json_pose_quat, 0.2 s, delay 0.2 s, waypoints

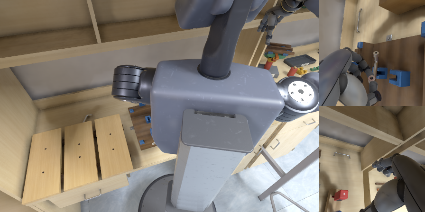R 446 -246 1287, 0 0 -100, 100 0 0, 96, tips 15 -12 123, 21 106 124, 4 106 125, -13 107 122, -28 104 102. L 419 -76 846, 15 42 -90, -94 33 0, 1, tips 20 -34 106, 19 -57 109, 6 -45 63, -10 -43 56, -22 -42 51. Base. Camera -339 81 1624, 68 10 -72, 14 -99 1
{"right": {"position": [0.446, -0.246, 1.287], "rotation": [0.000, -0.707, -0.707, 0.000], "gripper": 0.096, "thumb": [0.015, -0.012, 0.123], "index": [0.021, 0.106, 0.124], "middle": [0.004, 0.106, 0.125], "ring": [-0.013, 0.107, 0.122], "little": [-0.028, 0.104, 0.102]}, "left": {"position": [0.419, -0.076, 0.846], "rotation": [0.187, -0.563, 0.794, 0.132], "gripper": 0.001, "thumb": [0.020, -0.034, 0.106], "index": [0.019, -0.057, 0.109], "middle": [0.006, -0.045, 0.063], "ring": [-0.010, -0.043, 0.056], "little": [-0.022, -0.042, 0.051]}, "base": [0.000, 0.000, 0.000]}

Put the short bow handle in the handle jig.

{"left": {"position": [0.418, -0.079, 0.844], "rotation": [0.159, -0.640, 0.749, 0.063], "gripper": 0.000, "thumb": [0.020, -0.042, 0.102], "index": [0.020, -0.049, 0.104], "middle": [0.006, -0.045, 0.062], "little": [-0.021, -0.041, 0.051]}}
